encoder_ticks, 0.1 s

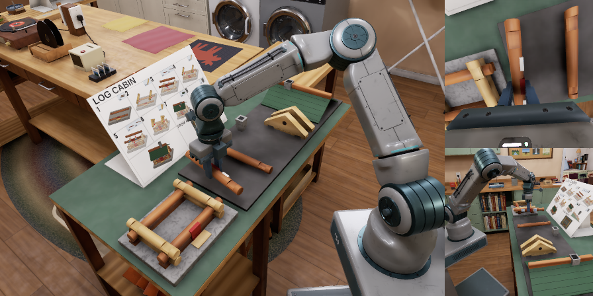R joints -103 -47 -104 104 -49 70 63, 493 -218 78, 0 0 -100, -76 -65 0, 24. Torso joints 454. Camera 457 456 721, 1 -77 -64, -100 4 -6
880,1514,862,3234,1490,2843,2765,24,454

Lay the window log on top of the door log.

860,1548,852,3225,1528,2842,2873,0,454
